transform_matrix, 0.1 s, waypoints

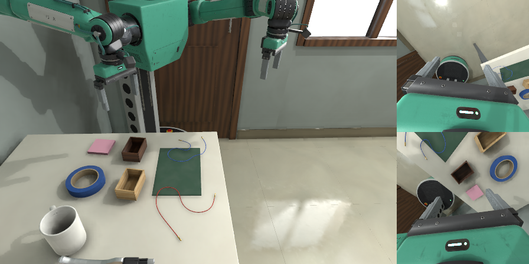R 361 -493 219, 0 0 -100, 0 -100 0, 110. L 680 -62 245, 0 0 -100, 0 -100 0, 110. Camera 945 -918 600, -45 66 -60, 82 57 1
right matrix: 1.000 0.000 -0.002 0.361 0.000 -1.000 0.002 -0.493 -0.002 -0.002 -1.000 0.219; gripper: 0.110
left matrix: 1.000 0.001 -0.002 0.680 0.001 -1.000 0.002 -0.062 -0.002 -0.002 -1.000 0.245; gripper: 0.110

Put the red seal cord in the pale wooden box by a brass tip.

right matrix: 1.000 0.000 -0.001 0.362 0.000 -1.000 0.001 -0.493 -0.001 -0.001 -1.000 0.185
left matrix: 1.000 0.001 -0.002 0.680 0.001 -1.000 0.001 -0.063 -0.002 -0.001 -1.000 0.211
